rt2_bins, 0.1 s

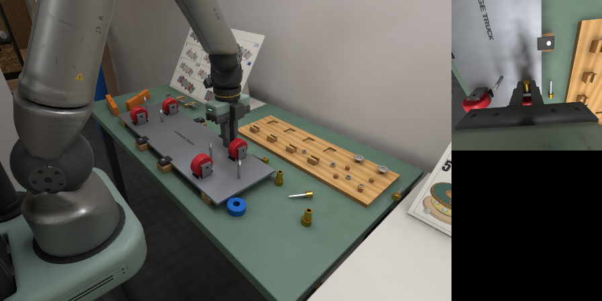R 438 24 34, 0 -10 -99, 100 2 0, 14. Base. Camera 27 -465 423, 53 65 -55, 78 -62 1

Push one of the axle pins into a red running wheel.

0 128 128 128 128 128 128 187 128 128 128
